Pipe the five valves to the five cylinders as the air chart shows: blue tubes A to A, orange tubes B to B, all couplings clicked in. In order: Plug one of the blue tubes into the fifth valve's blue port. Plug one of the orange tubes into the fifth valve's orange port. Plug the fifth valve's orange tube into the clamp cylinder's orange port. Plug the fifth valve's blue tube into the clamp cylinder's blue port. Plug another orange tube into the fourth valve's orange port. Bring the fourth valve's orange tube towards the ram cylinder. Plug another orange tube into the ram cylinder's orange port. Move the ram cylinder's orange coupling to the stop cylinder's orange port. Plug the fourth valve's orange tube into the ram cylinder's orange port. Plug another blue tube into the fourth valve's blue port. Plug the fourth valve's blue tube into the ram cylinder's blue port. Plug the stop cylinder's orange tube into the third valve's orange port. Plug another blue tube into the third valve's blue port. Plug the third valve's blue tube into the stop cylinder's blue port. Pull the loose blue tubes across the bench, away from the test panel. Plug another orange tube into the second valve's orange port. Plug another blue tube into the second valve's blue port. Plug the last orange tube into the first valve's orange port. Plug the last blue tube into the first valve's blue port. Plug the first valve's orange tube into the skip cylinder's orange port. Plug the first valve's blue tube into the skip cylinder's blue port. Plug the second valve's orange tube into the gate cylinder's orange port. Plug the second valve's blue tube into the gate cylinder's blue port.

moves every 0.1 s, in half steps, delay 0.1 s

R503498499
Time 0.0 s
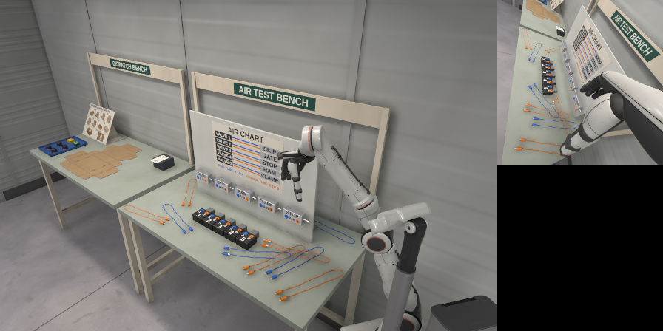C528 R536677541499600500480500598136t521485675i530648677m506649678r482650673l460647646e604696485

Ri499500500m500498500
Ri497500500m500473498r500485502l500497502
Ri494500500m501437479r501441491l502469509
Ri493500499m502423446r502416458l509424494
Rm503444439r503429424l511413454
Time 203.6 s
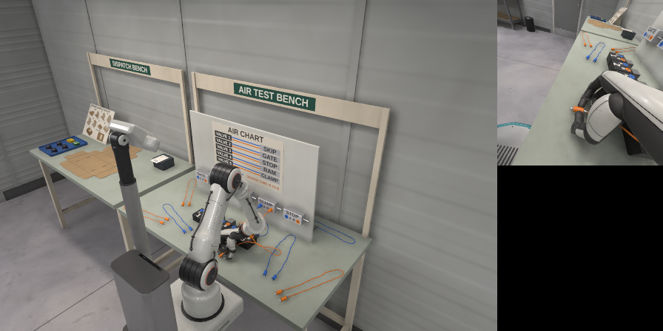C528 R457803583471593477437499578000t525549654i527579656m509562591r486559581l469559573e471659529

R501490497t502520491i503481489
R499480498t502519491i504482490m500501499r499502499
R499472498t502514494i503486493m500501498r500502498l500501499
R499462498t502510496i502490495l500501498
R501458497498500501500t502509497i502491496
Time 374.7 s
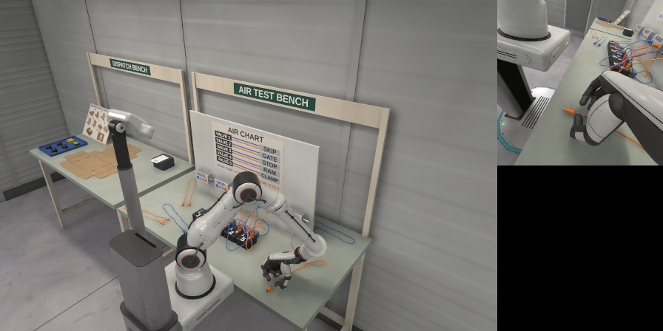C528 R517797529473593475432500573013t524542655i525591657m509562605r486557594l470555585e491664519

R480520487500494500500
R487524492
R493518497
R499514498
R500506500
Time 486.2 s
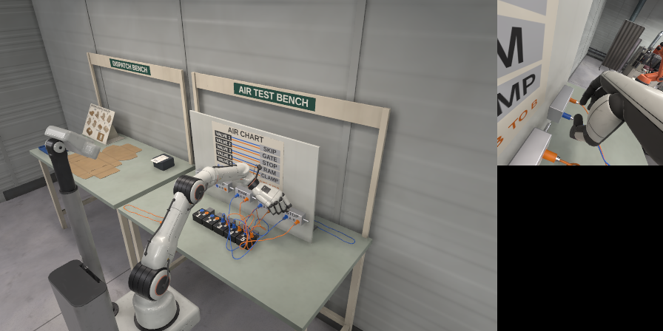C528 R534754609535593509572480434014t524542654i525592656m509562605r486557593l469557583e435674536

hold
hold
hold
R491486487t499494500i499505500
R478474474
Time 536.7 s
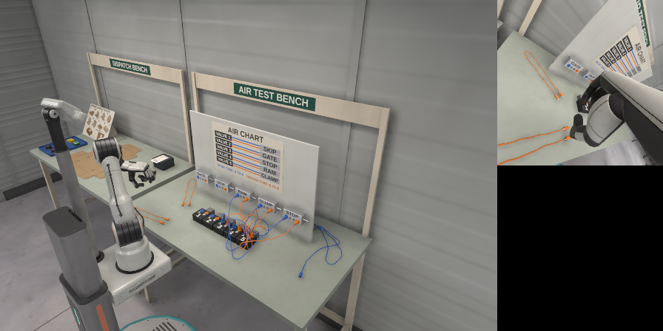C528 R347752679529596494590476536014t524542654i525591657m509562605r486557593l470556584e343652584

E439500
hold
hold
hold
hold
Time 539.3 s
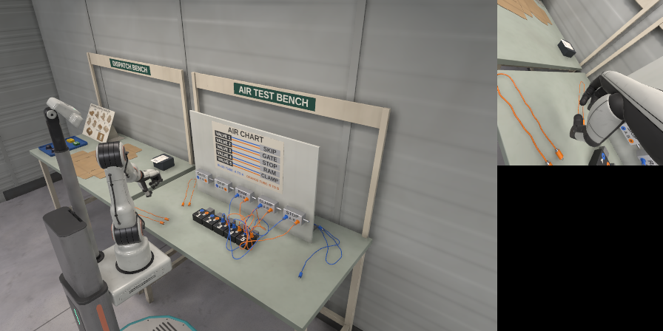C528 R355762678521596518510480597014t524542654i525591657m509562605r486557593l470556584e360643554

R513512493494464498500
R512512494493464499500
R512510494493466499500
R512510494491466498500
R511510496491466498500
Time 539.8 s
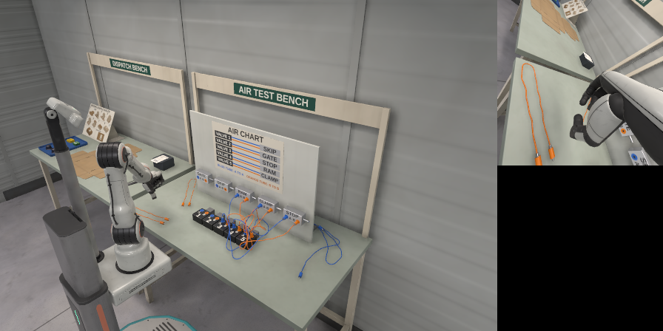C528 R357766677517597518476486596014t524542654i525591657m509562605r486557593l470556584e361643553

R511512496491466498500
R511512496491466498500
R511512496490466500500
R510510498490466500500
R510512498490466500500
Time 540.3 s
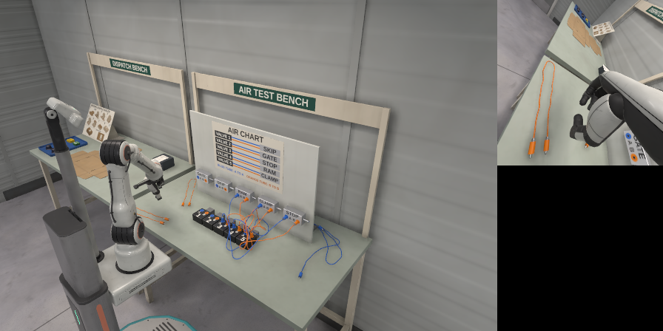C528 R360769676515598515445495584014t524542654i525591657m509562605r486557593l470556584e362644560

R511512496489466501500
R511512496489466501500
R510510498489466501500
R508510496489466501500
R508512496487466500500
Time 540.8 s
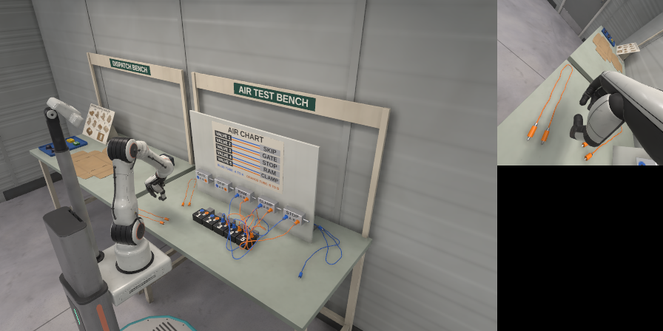C528 R362773675511599510421502561014t524542654i525591657m509562605r486557593l470556584e365646571

R508512496487468500500
R507512498486468502500
R507510498486468502500
R508510496486468502500
R508512496486468502500
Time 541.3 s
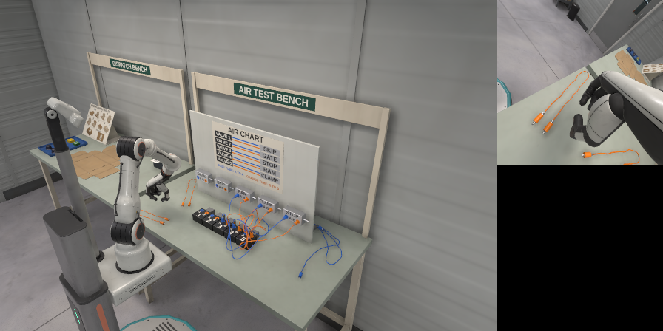C528 R363776674509600502406508532014t524542654i525591657m509562605r486557593l470556584e369650584

R508512496486466502500
R505512497486468502500
R504514498483468502500
R504516498482468501500
R504518498482468501500
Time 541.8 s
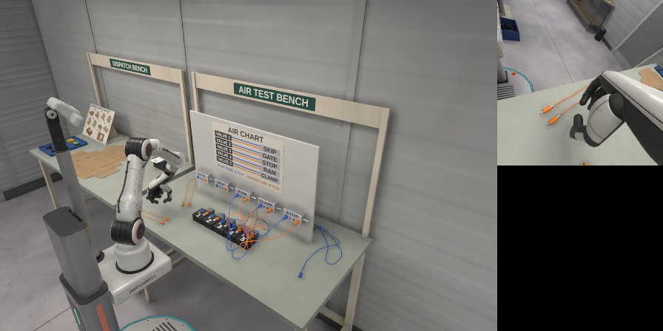C528 R365780673508599491400508500014t524542654i525591657m509562605r486557593l470556584e372658598

R505518497482470501500
R505522497482472501500
R504528495479474501500
R503532497479476501500
R503538497480480499500
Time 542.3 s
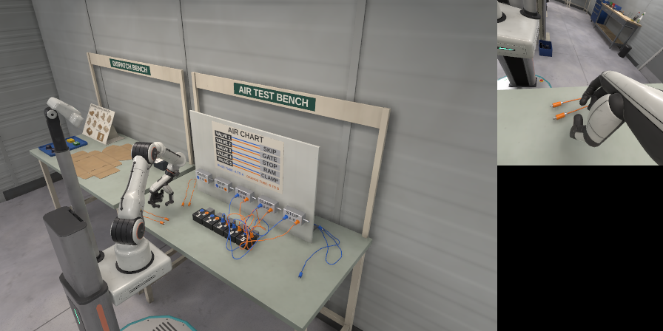C528 R367786672511597476404504473014t524542654i525591657m509562605r486557593l470556584e373670612

R503538497483486499500
R501534496487490500500
R500530497492494501500
R500520497
R500510497
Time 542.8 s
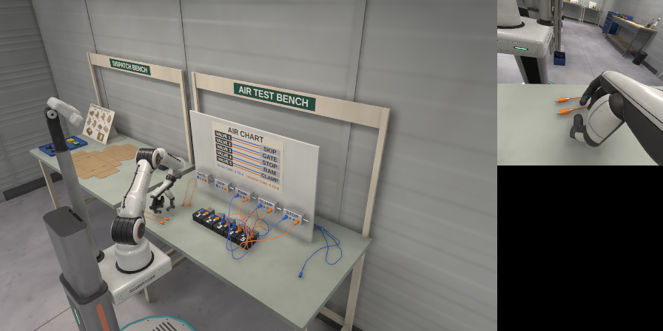C528 R368795671514593466407500462014t524542654i525591657m509562605r486557593l470556584e373683623

R500502497
hold
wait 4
R500496497
hold
hold
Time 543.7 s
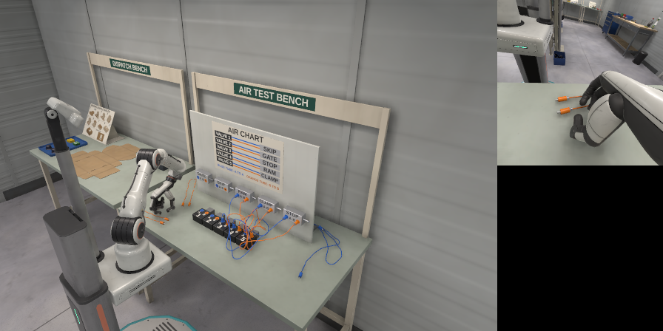C528 R367796671514593466407500462014t524542654i525591657m509562605r486557593l470556584e373683624

hold
R507500482500498500500
R515504466
R517510460499498502500
R515516466499496502500
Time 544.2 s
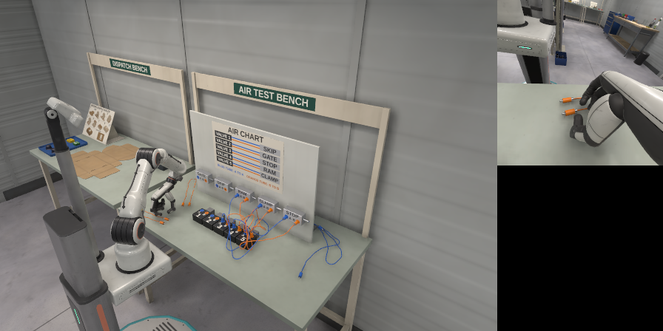C528 R369797668514593466408500461014t524542654i525591657m509562605r486557593l470556584e373681622

R509522476
R504522485
R502520494
R501512498
R500506497
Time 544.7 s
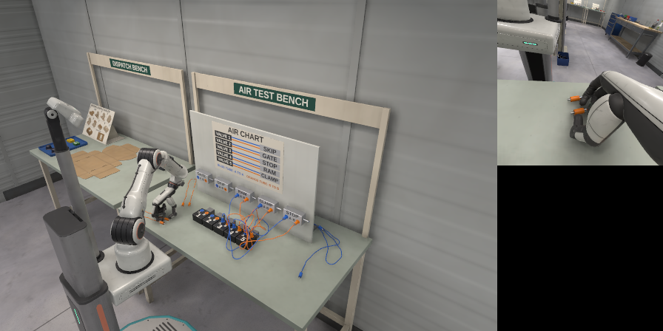C528 R371802663514593466408499460014t524542654i525591657m509562605r486557593l470556584e375682622

R500504497
hold
hold
Ri499500500
Rt500504501i500498501
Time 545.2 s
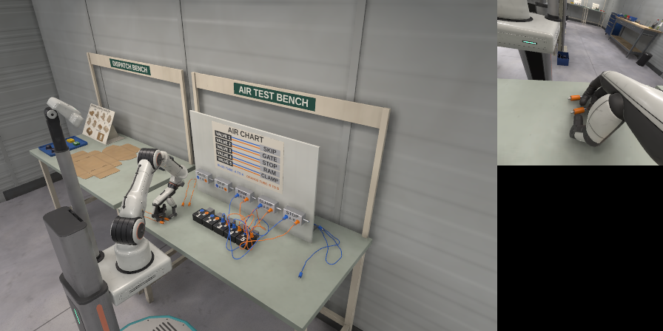C528 R371803663514593466408499460013t525542654i525591656m509562605r486557593l470556584e375682623

Rt500506501i500496501
Rt499505501
R501502496t499503500i500495500
Ri500495500
Rt500502500i501495500
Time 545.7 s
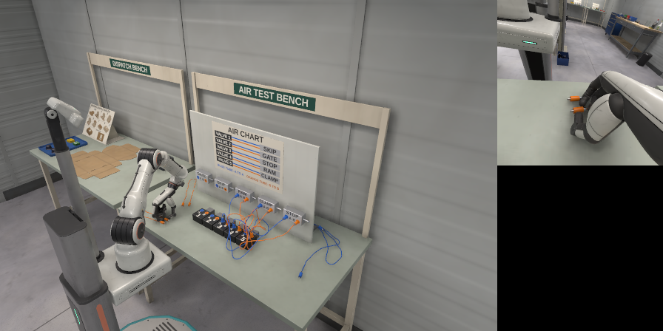C528 R371803663514593466408499460006t525547654i525587657m509562605r486557593l470556584e375682623

Rt500502500i501495500
Rt500503500i501495500
Rt500499500i500499500
Rt500504499i500496498m500500498r500501499l500500499
Rt500508497i501491496m500500495r500500496l501500496
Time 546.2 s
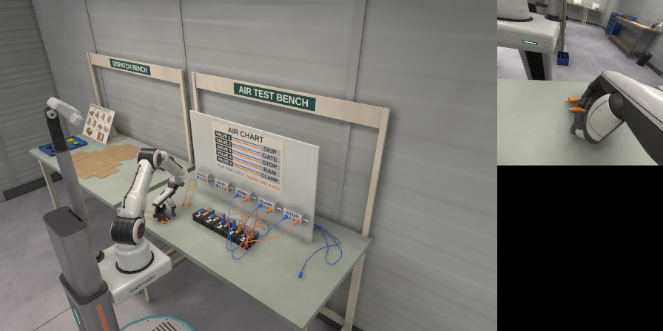C528 R371803663514593466408499460002t525549654i526582657m509562605r486557593l470556584e375682623

Rt501511496i502489495
Rt501511496m500500495r500500496l501501496
Rm500500496r500500496l501501496
Ri501490495m500500496r500500496
Rm500500496r499501496l500501497
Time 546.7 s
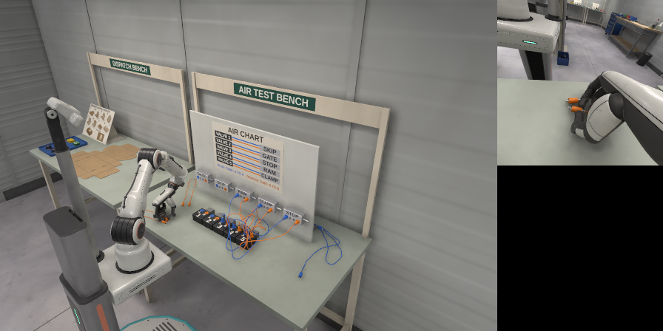C528 R371803663514593466408499460000t526550654i527580656m509562598r486557587l470557578e375682623

Rt500511495m500500496r499501496l500501497
Rm500500496r500501496l500501497
Rm500500496r500501496l500501497
R500502497
Rm500501497r499502498l500501498
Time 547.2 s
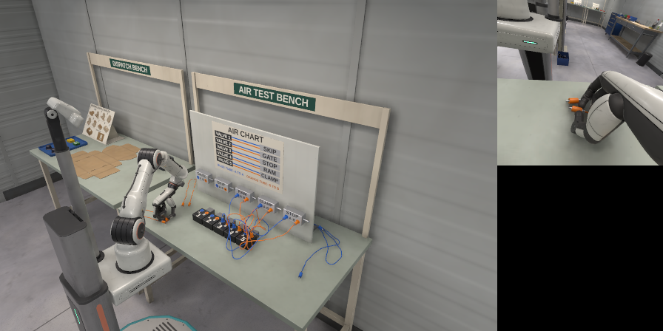C528 R371803663514593466408499460000t526550654i526580656m509562591r486558581l469558574e375682623

hold
hold
R500496497t501516492i503485492m500501500r500502500
R500488497t502520490i504481489
R500480497t501519491i503483491r500502499
R500472497t501515493i503487493m500501499r499501498l500501499
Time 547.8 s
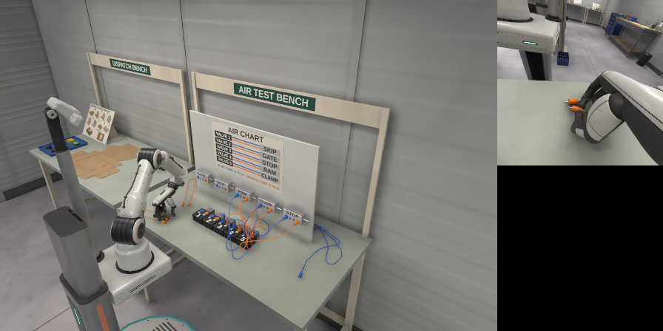C528 R371803663514593466408499460000t526551654i526580656m509563589r486560580l469559572e375682622

R500462497t500510496i502491496m500501498
R500456497t500509496m500501499
R500462497t500510495i501490495
R500470497i501491495m500500501
R501482498t501512494i502489494
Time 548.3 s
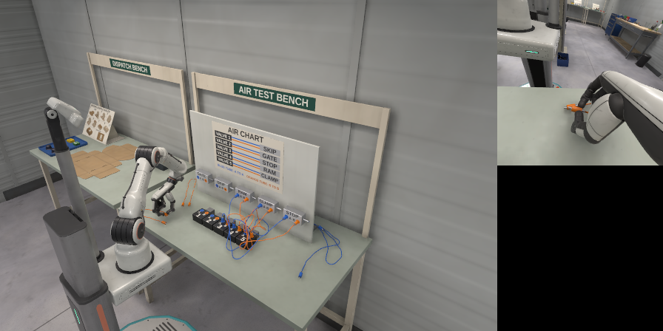C528 R371794663514593466408499460000t525551654i527580656m509565588r485561579l468560571e374677619

R501488498t500509496i502491496
hold
Rl501499501
Ri501491495
hold
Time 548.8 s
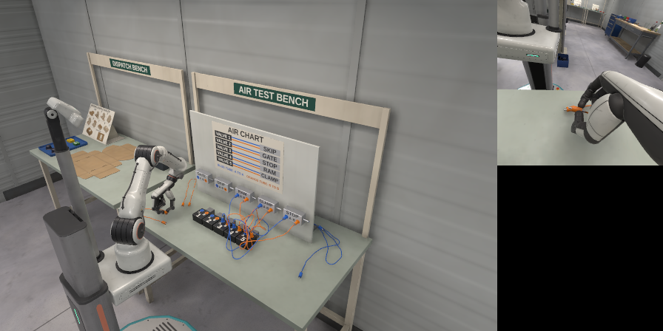C528 R371790663514593466408499460000t525551654i526580657m509565588r485561579l468560571e374676618

R500496497
R502484494501502498500
R508470491501504496500
R518456484505510491500
R527446476508516486500
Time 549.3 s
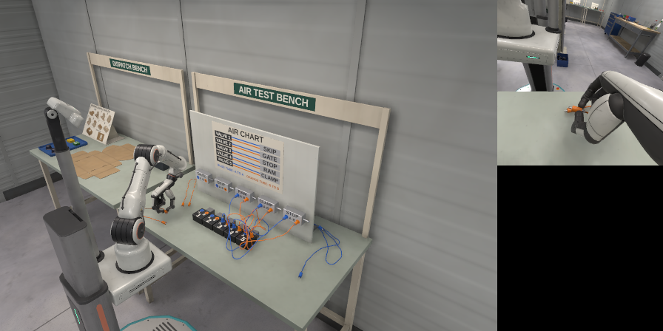C528 R372787662515593466408501461000t525551654i526580656m509565588r485561579l468559572e374674616

R538438466511520483500t500510495i502490494r500500501
R544436461511522480500t501513494i503488493
R547436458509524479500t501515493i503486492
R547438458509524479500t501517492i503484491r500500499
R551436456510524478500t502519491i503482490
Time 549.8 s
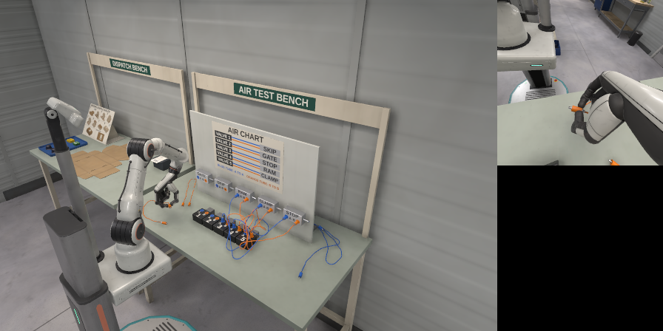C528 R381774655523593471404517477000t525551654i527580656m509565588r485561580l469559572e374658598

R552438455510524478500t502520489i504480488
R553436453510526478500
R555436451510526478500
R555436451512524476500i504481489
R556436453512524476500
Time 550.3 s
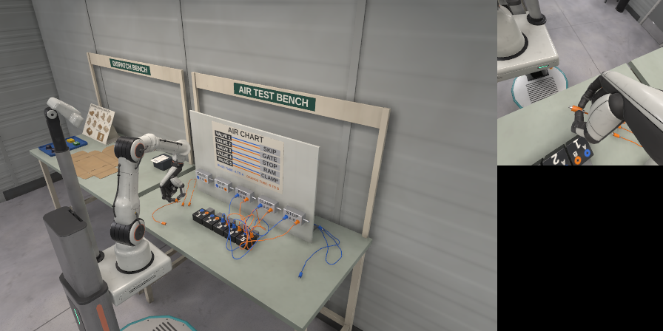C528 R398755642536589474408539506000t525551654i526579656m509565588r485561579l469559572e370647574

R556434453510524478500
R559432450510524478500
R560434448510526478500
R560432448510526475500
R560432451510526475500
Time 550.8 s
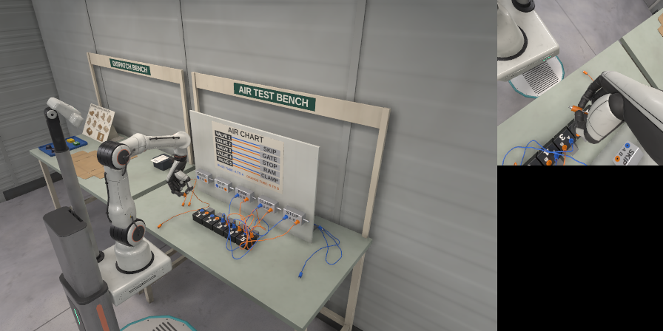C528 R414737629548584474423554533000t525551654i526579656m509565588r485561579l469559572e361643552

R561430449510526475500
R563432448509524476500
R563430448509524476500
R561432449510526478500
R561430449512526476500
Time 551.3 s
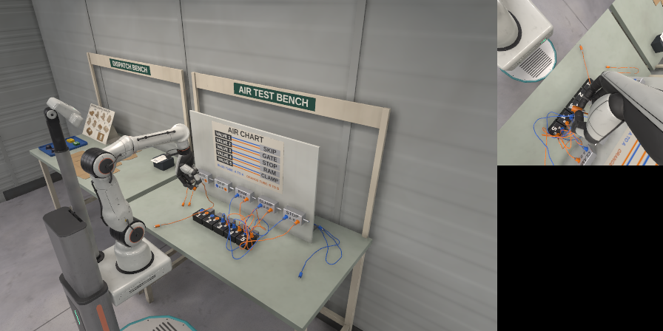C528 R431719615558575470446564555000t525551654i526579656m509565588r485561579l469559572e351645539

R561430449510526475500
R561430449510526475500
R564430449510524475500
R564432449510524475500
R563430451510526475500
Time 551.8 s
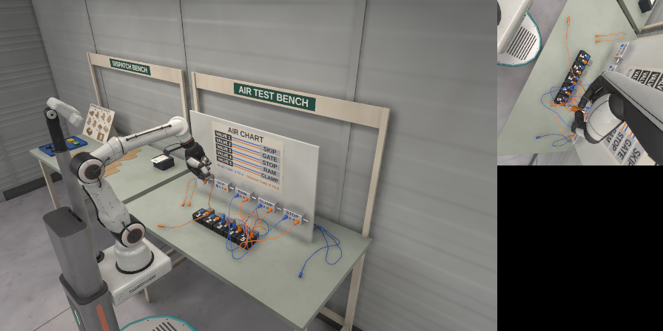C528 R448700600565566463476564573000t525551654i526579656m509565588r485561579l469559572e343647534

R563430451510526475500
R560432451510526475500
R560434451510526475500
R561432449510526475500
R560432451510524475500
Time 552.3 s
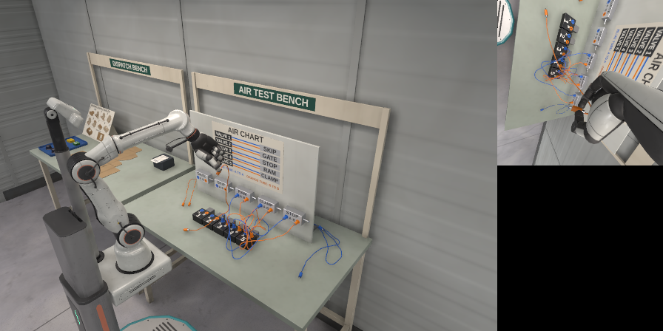C528 R464681586568556453509557581000t525551654i526579656m509565588r485561579l469559572e339647536

R562432452510526475500
R560436454512526476500
R559438455510524475500
R558436454511524473500
R554440456510524475500
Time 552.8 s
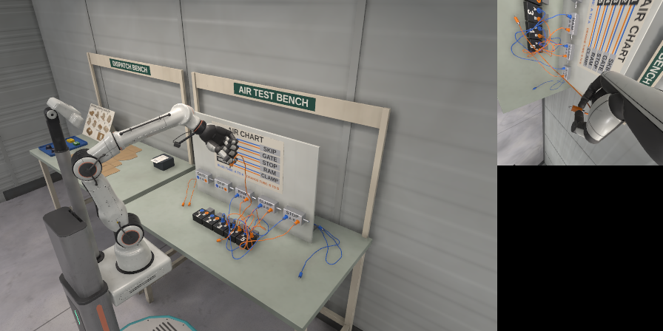C528 R480663572565548442540543581000t525551654i526579656m509565588r485561579l469559572e340646541

R555440454510526475500
R555440457510526475500
R554440459510526475500
R554442459509526473500
R551446462509524473500
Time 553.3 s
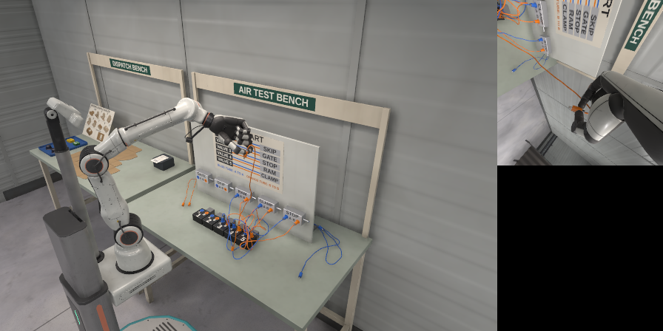C528 R494647559559543432566522571000t525551654i526579656m509565588r485561579l469559572e347644545

R545452467509520476500
R537458470506518479500
R526470480504514485500
R520480488503510490500
R512488492501506493500
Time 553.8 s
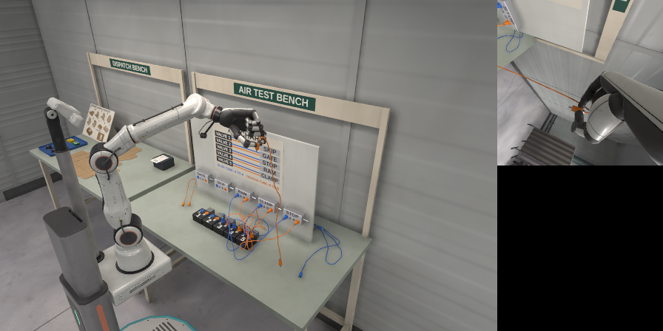C528 R504635550552539424581503558000t525551654i526579656m509565588r485561579l469559572e355643549

R507494495499502494500
R501496498t501519491i504482490
Rt500514493i503486493m500500499r500501499l500501499
Rt499510495i502490495m500500498r500501498
Rt499509496i502491496m500500499r500501499
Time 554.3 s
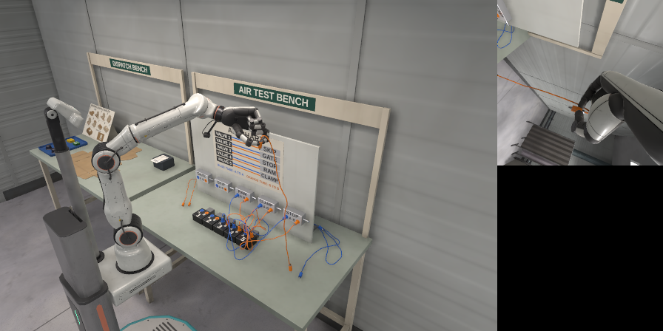C528 R506633549552538423583500556000t525551654i526579656m509565588r486561579l469559572e356643549

Ri501491495m500500501
Rl501500501
hold
R499500502
hold
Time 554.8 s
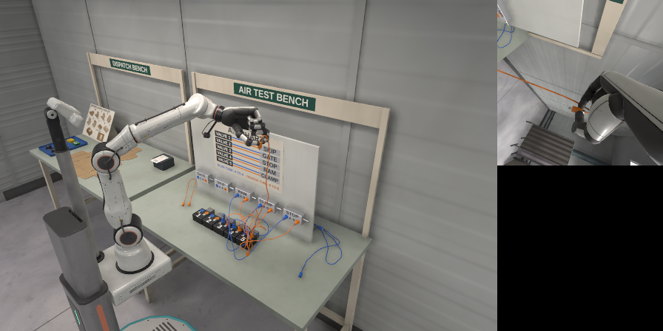C528 R506633549552538423583500556000t524551655i526580656m509565588r486562579l468560571e356643549

hold
hold
hold
hold
hold
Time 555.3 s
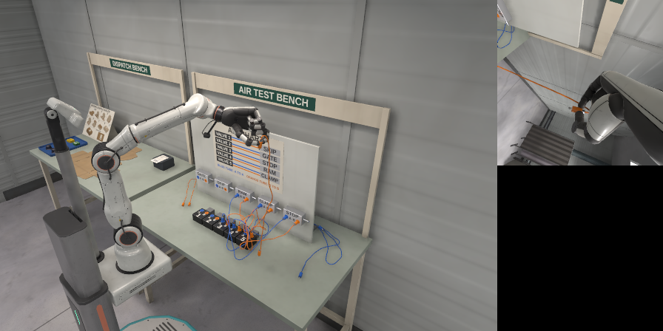C528 R506633549552538423583500556000t524551655i526580656m509565588r486562579l468560572e356643549

hold
hold
hold
hold
hold
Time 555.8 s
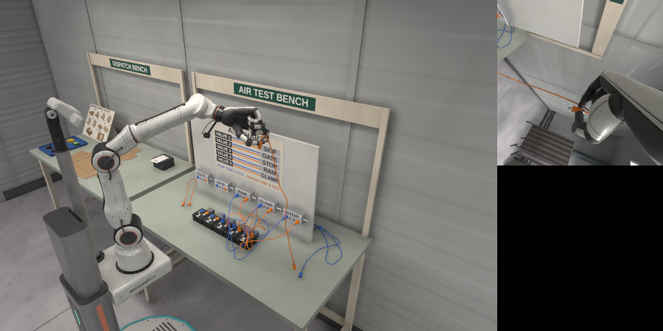C528 R506633549552538423583500556000t524551655i526580656m509565588r486562579l468560572e356643549

hold
hold
hold
hold
hold
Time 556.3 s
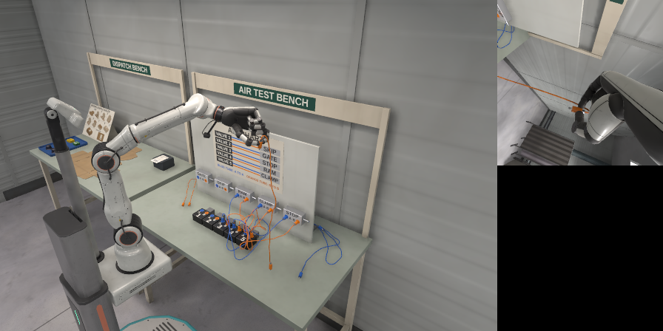C528 R506633549552538423583500556000t524551655i526580656m509565588r486562579l468560572e356643549

hold
hold
hold
hold
hold
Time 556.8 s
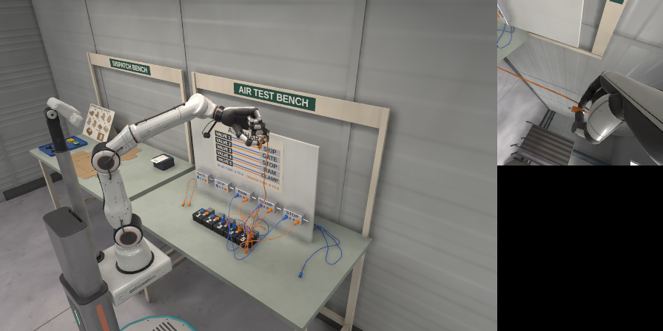C528 R506633549552538423583500556000t524551655i526580656m509565588r486562579l468560572e356643549

hold
hold
hold
hold
hold
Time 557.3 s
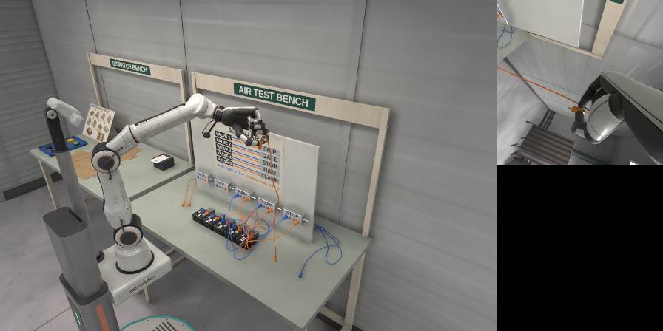C528 R506633549552538423583500556000t524551655i526580656m509565588r486562579l468560572e356643549

hold
hold
hold
hold
hold
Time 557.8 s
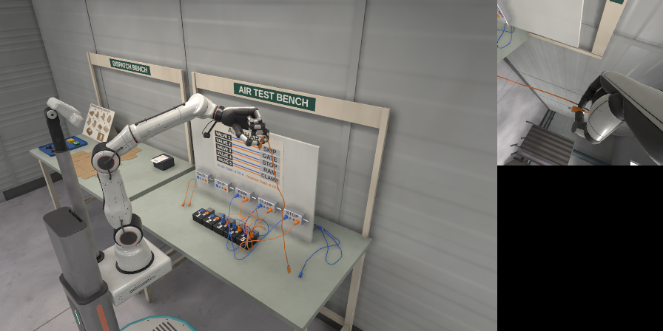C528 R506633549552538423583500556000t524551655i526580656m509565588r486562579l468560572e356643549

hold
hold
hold
hold
hold
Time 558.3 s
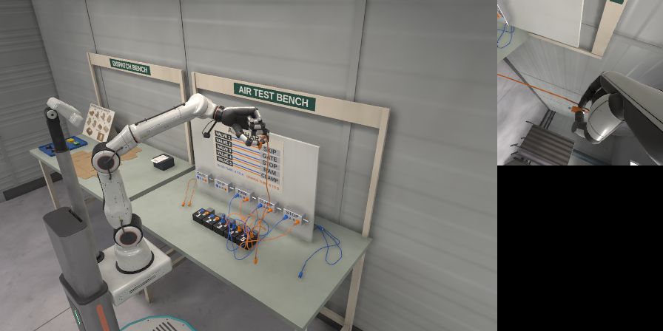C528 R506633549552538423583500556000t524551655i526580656m509565588r486562579l468560572e356643549

hold
hold
hold
hold
hold
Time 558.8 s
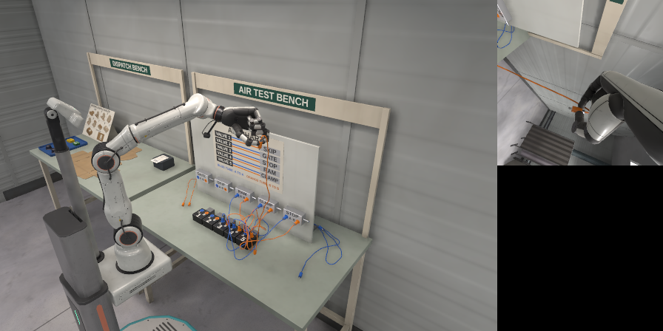C528 R506633549552538423583500556000t524551655i526580656m509565588r486562579l468560572e356643549

hold
hold
hold
Rt502510495r500499500
hold
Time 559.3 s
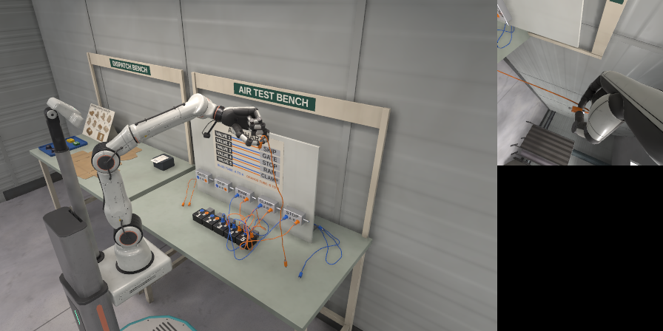C528 R506633549552538423583500556000t524551655i526580656m509565588r486562579l468560572e356643549

hold
hold
hold
hold
hold
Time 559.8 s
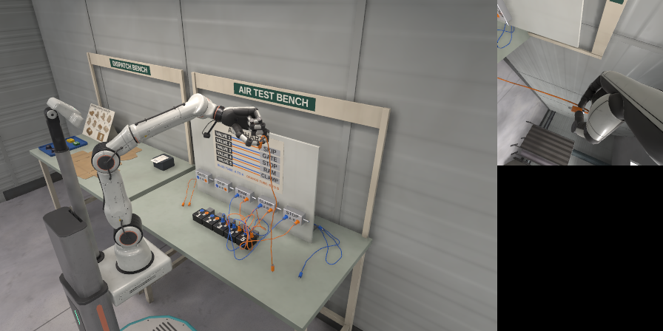C528 R506633549552538423583500556000t525551655i526580656m509565588r486561579l468560572e356643549

hold
hold
hold
hold
hold
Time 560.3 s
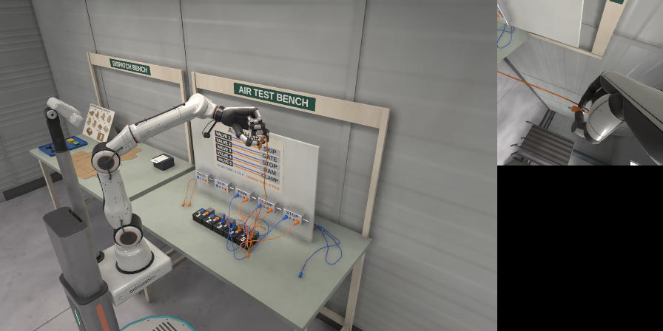C528 R506633549552538423583500556000t525551655i526580656m509565588r486561579l468560572e356643549

hold
hold
hold
hold
hold
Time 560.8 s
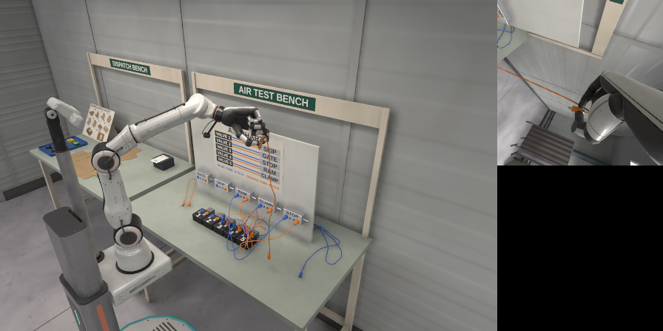C528 R506633549552538423583500556000t525551655i526580656m509565588r486561579l468560572e356643549

hold
hold
hold
hold
hold
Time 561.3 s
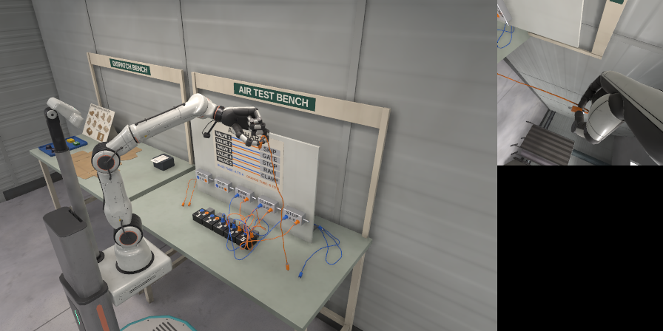C528 R506633549552538423583500556000t525551655i526580656m509565588r486561579l468560572e356643549

hold
hold
hold
Rt500509495
hold
